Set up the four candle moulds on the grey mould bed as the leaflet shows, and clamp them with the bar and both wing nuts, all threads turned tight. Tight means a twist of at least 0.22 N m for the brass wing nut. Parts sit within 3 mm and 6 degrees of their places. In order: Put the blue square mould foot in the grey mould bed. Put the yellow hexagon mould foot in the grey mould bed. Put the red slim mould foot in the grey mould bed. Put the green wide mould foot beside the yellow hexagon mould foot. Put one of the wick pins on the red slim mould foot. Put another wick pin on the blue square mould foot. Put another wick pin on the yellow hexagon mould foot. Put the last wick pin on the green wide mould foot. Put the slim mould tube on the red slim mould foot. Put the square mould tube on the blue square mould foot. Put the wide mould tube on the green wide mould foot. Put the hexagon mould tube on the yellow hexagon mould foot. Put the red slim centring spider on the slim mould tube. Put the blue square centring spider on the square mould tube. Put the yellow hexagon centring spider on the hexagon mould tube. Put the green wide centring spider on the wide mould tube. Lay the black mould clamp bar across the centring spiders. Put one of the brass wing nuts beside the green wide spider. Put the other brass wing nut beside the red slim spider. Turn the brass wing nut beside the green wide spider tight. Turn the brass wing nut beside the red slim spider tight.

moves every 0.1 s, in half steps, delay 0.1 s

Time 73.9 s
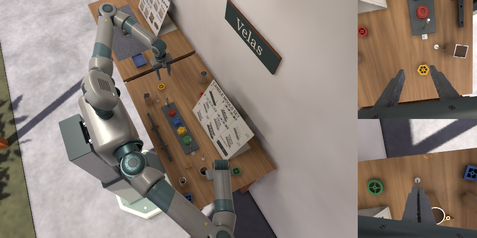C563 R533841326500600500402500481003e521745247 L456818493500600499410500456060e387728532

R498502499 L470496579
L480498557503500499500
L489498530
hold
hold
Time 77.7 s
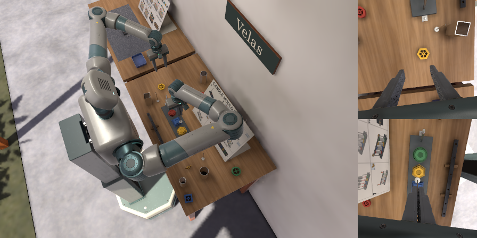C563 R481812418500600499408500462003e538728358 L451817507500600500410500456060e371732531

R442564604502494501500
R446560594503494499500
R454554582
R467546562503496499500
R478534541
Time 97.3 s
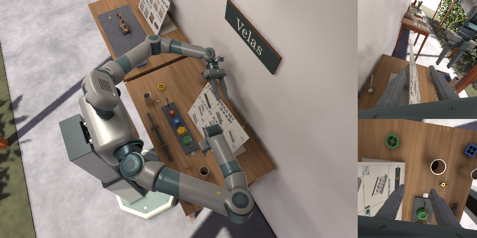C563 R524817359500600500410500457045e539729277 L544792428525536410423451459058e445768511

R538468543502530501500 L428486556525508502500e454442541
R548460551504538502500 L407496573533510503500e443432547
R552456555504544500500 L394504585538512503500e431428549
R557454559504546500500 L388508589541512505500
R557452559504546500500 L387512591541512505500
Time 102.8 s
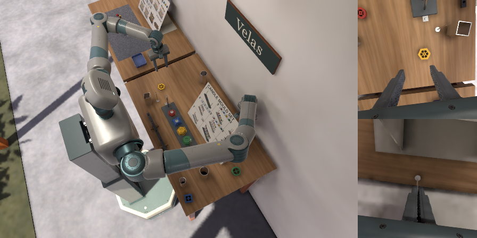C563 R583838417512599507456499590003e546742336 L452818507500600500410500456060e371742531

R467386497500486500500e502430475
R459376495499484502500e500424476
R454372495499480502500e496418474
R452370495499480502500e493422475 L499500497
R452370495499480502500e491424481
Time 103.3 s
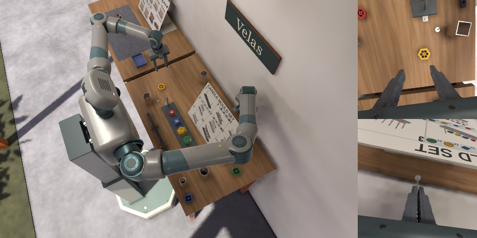C563 R576813416512599508446500584003e546726329 L452818507500600500410500456060e371742531

R452370495500480500500e489428480
R452370495500480500500e487432484
R452370495499478502500e485434485
R450378494499478502500e482434490
R446390494499476502500
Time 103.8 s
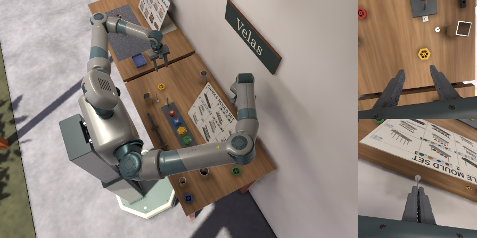C563 R567787416511599510435500576003e544713325 L452818507500600500410500456060e371742531

R431420492500470500500
R416450492500464500500
R404478491500458500500
R399498491499454502500
R395526492499452502500e502506494
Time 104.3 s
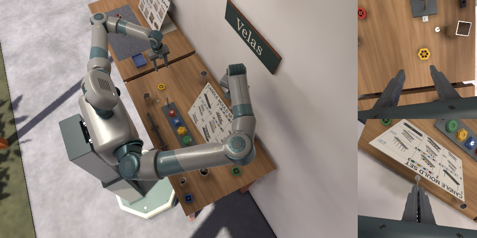C563 R552770415509599512419500558003e541704321 L452818507500600500410500456060e371742531

R395552492499452502500e506518501
R395576492499454502500e511532505
R399590491499456502500e513542510
R402598490499456502500e514548517
R402602490500456500500e513552525
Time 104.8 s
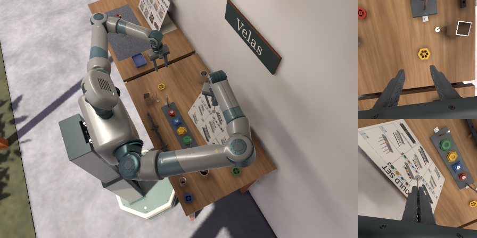C563 R529781414504599513404500527003e542708321 L452818507500600500410500456060e371742531

R399600491502456501500e512552529
R399600491502456501500
R400600490499456502500
R402602490499456502500
R402602490500456500500
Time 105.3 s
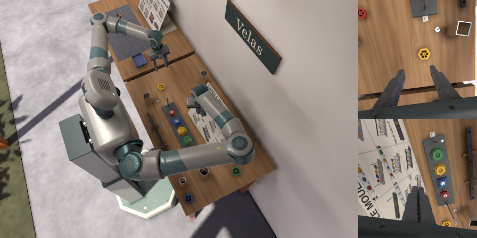C563 R506805412499599514400500490003e545722330 L452818507500600500410500456060e371743531

R404600491502456501500
R410592492502460501500
R423582493500466500500e494554554
R442566493500476500500
R461548494500484500500
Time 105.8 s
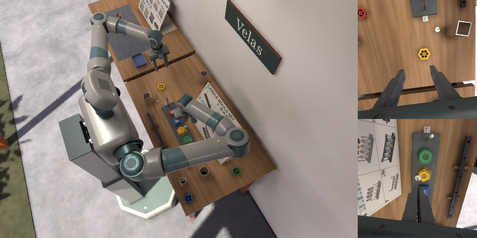C563 R487825411495599513408500461003e544736342 L452817507500600500410500456060e371742531

R480528496
R491512496
hold
hold
hold
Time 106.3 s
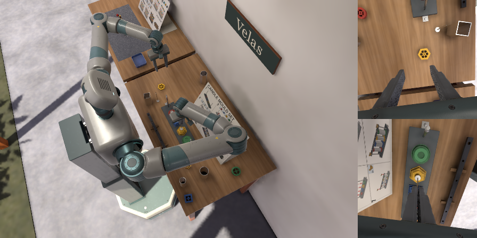C563 R484830411494599512410500457003e544739344 L452818507500600500410500456060e371742531

R501510498500498500500
R501520498
R501524498
R499520497
R499514497
R499512497
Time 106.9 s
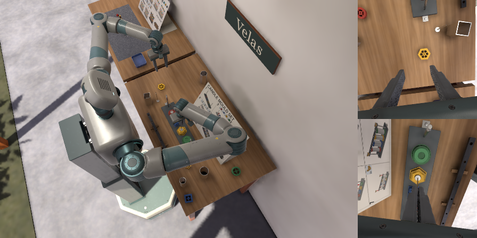C563 R484833411494599512410500456003e544741344 L452818507500600500410500456060e371742531

hold
R499506497
hold
hold
R499502497500500500521
hold
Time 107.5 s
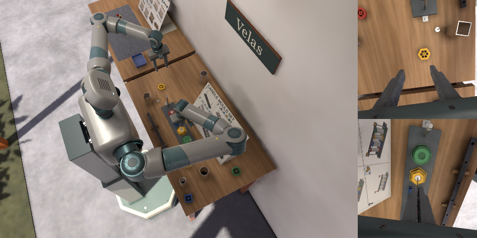C563 R484835411494599512410500456003e544743344 L452818507500600500410500456060e371742531

hold
hold
R499494497
R499482497
R499464497
R499446497
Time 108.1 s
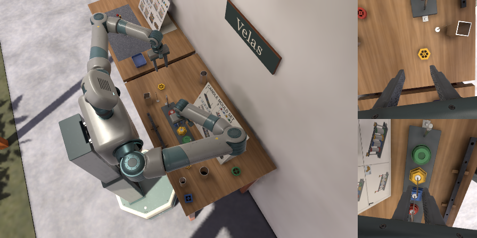C563 R484834411494599512410500456024e544742344 L452818507500600500410500456060e371742531

R499436497
R499432497
R499440497e499446491
R499454497e499456493
R499472497
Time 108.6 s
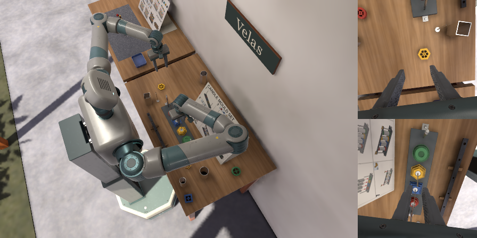C563 R484819411494599512410500456024e544730343 L452818507500600500410500456060e371743531

R499486497
hold
hold
hold
B499500500
B493504500
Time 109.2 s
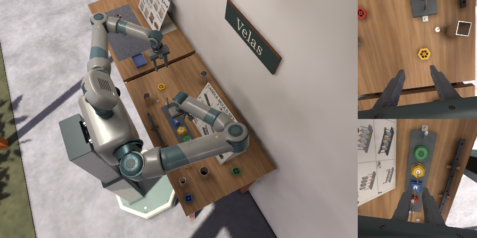C563 R484817411494599512410500456024e544728343 L452818507500600500410500456060e371743531

B481510500
B468518500
B457524500
B449528500
B446529500
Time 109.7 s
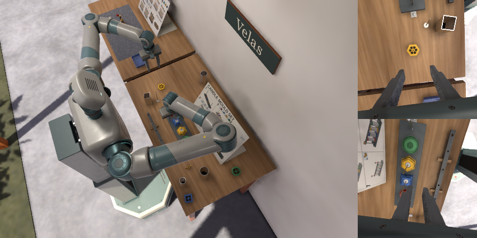C563 R468816411494599512410500456024e530728343 L436817508500600500410500456060e357743532

B447528501
B453525501
B463520500
B475514500
B488507500
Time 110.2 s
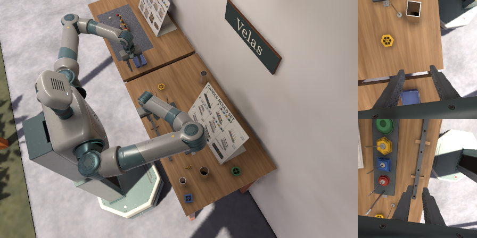C563 R440816413494599512410500456024e502728344 L408817509501600500410501456060e329743533

hold
hold
hold
hold
hold
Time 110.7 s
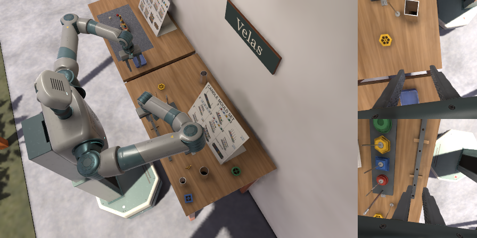C563 R439817413493599512410499456024e499728344 L408818509500600500410500456060e326743533

hold
hold
hold
hold
hold
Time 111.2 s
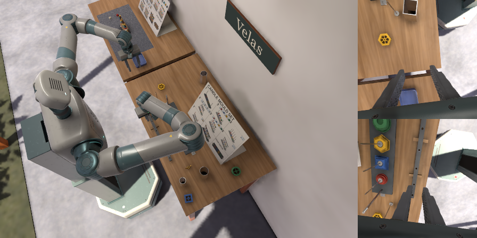C563 R439817413494599512410500456024e499728345 L407818509500600500410500456060e326743533

hold
hold
R508504482500502500540 L507504490500494500474
R518510462498504499500 L515506480500486500500
R533516434498506499500 L528510466500476500500
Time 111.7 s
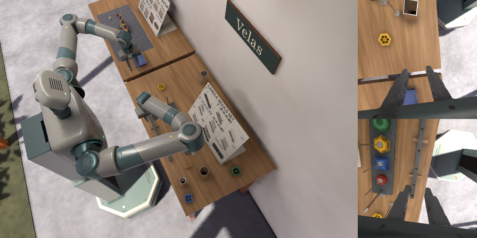C563 R439817412494599512410500456051e499728344 L407818509500600500411500455034e326743533

R544522412496506498500 L534512456500468500500
R553526392496508498500 L543518447500460500500
R558528381494510498500e509510369 L547520442500456500500
R561528378494512498500e502506359 L550520439500454500500
R566528378494510498500e492502357 L550520439500452500500
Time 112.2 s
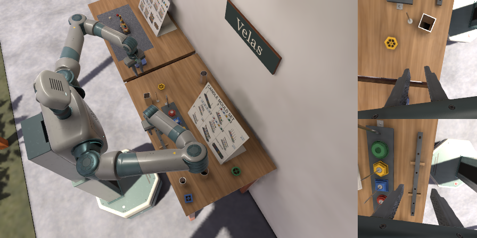C563 R451822389496599509407500462064e502731317 L417822498500600500429500430034e341745534

R569530380494510498500 L550520439500452500500
R573530381494510498500 L550522439500452500500
R575530382493510497500 L550520441500452500500
R573530381493510497500 L550520441500452500500
R566530378493510497500 L550520441500452500500e582514485
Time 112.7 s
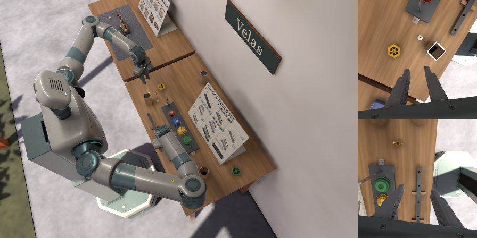C563 R466828366497600506405499469064e498733290 L427825486500600500455500411034e355748533

R556530376494512498500 L550520441501454498500
R551528372494512498500e433510373 L547518446501458498500
R547528372494512498500e428508380 L540516452499462497500
R544526382494510498500 L531514463498470499500
R542524398494508498500 L520510474498478499500
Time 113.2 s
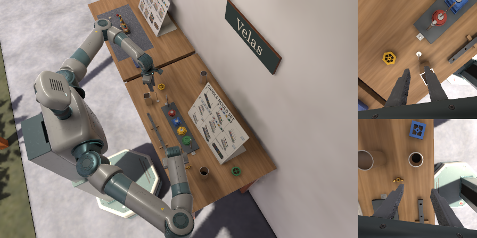C563 R479834337499600503403499478064e481737256 L438829474500600500488500401034e374752529

R535518424494506498500
R525512448e467520460 L502504494
R513508471
R504504486
hold
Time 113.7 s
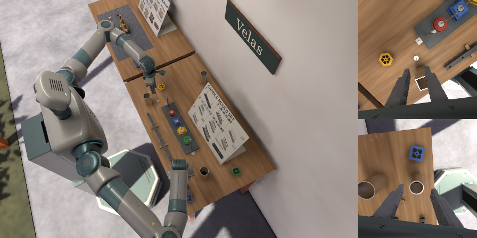C563 R484837325499600500402499480064e474740246 L440830472500600500493500400034e376753528

hold
hold
hold
L497500501
R497500503 L497500503
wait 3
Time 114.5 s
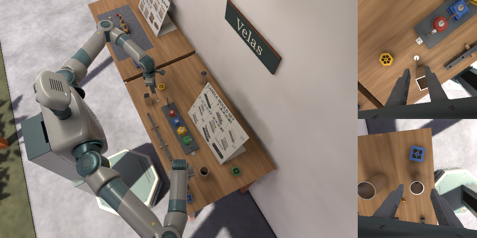C563 R485837326500600500402500480064e474740246 L440830472500600500493500400034e376753528

hold
L500508500
L502516501
L504522502
L504524502
L500530500
L498540499
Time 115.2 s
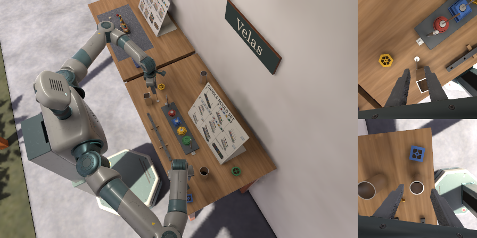C563 R485837326500600500402500480064e474740246 L441833473500600500493500400034e377755528

L496542498
L498538499
L498524499
L497514501502498501466
hold
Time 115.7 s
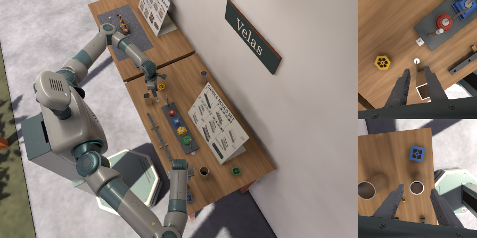C563 R484837326500600500402500480064e474740246 L440841473500600500493500400034e377759527

L498504499
hold
hold
L497486501
L497466501
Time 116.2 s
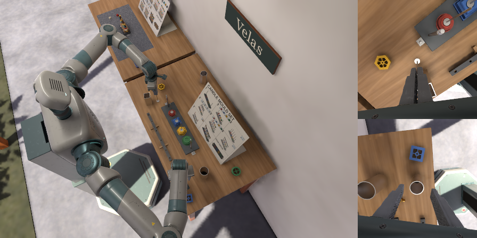C563 R484837326500600500402500480064e474740246 L441841473499600501494501400002e377759527

L497434501e496460509
L498412499e498448510
L497398497500502500500e504440506
L496398494
L493414480500506500500
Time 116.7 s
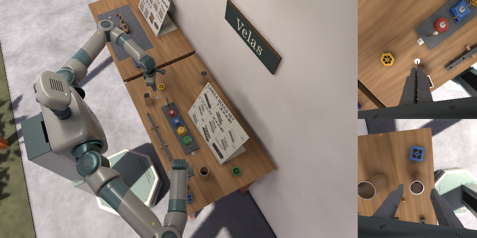C563 R484837326500600500402500480064e474740246 L440827473500600501494501400002e377751528

L492438464500510500500
L490466432500516500500
L488488406500522500500
R500502500 L491506385499530502500
L496516374499534502500e603512448
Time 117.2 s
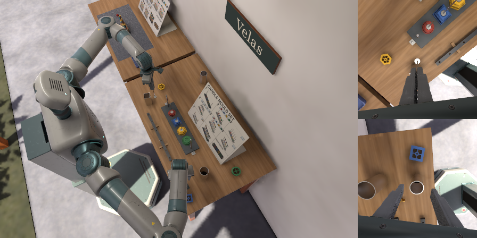C563 R484837326500600500402500480064e474740247 L439814460500600501483501401002e387746524

L506520370499538502500e611514439
L515522369498538499500e614512427
L527520372498540499500
L538520377498540499500
L553520383500542500500
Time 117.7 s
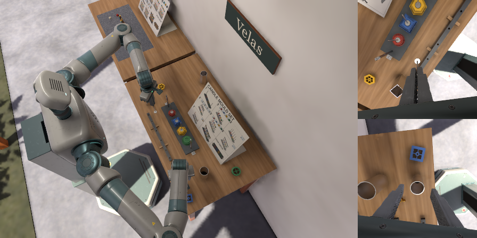C563 R485837326500600500402500480064e474740247 L441818435500600501459501409002e407748512

L565522389501542498500
L577522396499542497500
L586520406499540497500
L597518418499540497500
L605518428499538497500
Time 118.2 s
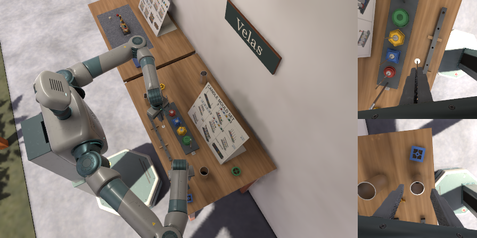C563 R485837325500600500402500480064e474740247 L456822411499600501432500426002e428752490

L614520438499538497500
L614520447499536497500
L609520460499532497500
L596518469499526497500e532496431
L573516482500518496500e522498449
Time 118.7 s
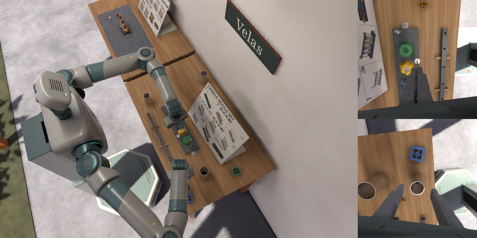C563 R485837326500600500402500480064e474740247 L480826397499600501415500448002e439753471

L550512489500512496500
L528506497
L511504500
hold
hold
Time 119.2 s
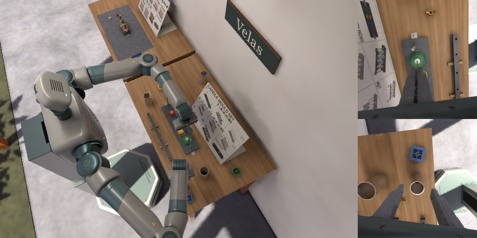C563 R485837326500600500402500480064e474740247 L491829394501600501410501456002e442753463

hold
L494506504
L493512506499500502500
L493518506
L496520505
L497518503
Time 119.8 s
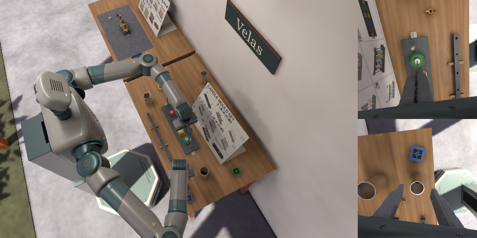C563 R485837326500600500402500480064e474740247 L491831395500600500410500456002e442755464

L497516501
L497512501
L497512501
hold
hold
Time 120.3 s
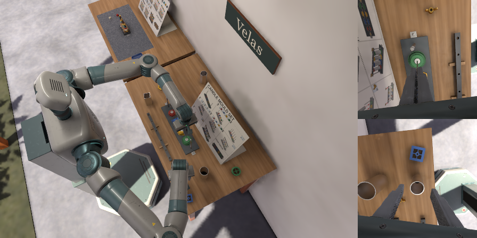C563 R485837326500600500402500480064e474740247 L491834395500600500410500456002e442757464

L497502501
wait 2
R497518503500502500500 L497502501500500500521
R497536503 L497500501
R497556503498502499500 L495484507
R497562501 L490468513
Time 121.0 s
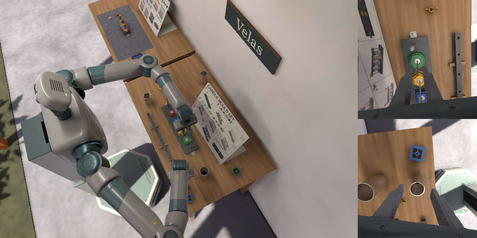C563 R485842326500600500402500481064e475742248 L491834395500600500410500456023e442757464

R497556501 L479460534
R497544501501500498500 L465464555500500500536
R497528501 L451472583e463478586
R497514503501500498460 L440480605500500500500e449480604
R497506501501500498460 L433484619e439478611
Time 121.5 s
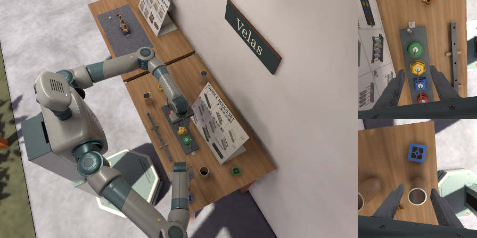C563 R485850326500600500402500481059e477745250 L485827405500600500410500456059e438753473

R497502501500500500460 L432486623
R496502500500500500490 L430486622
R498502499500500500490 L430486622
R498502499500500500490 L430486622
L430486622
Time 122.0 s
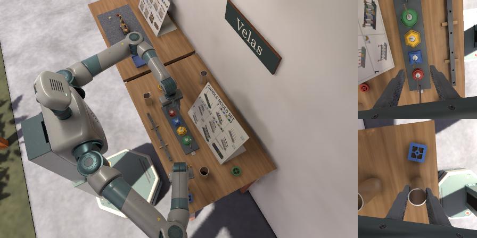C563 R485851326500600500402500481037e477746250 L469823434501600500410501456059e418749502

L430486622
L430486622e395482583
L430488622e391482575
L430490622e387480569
L430492622
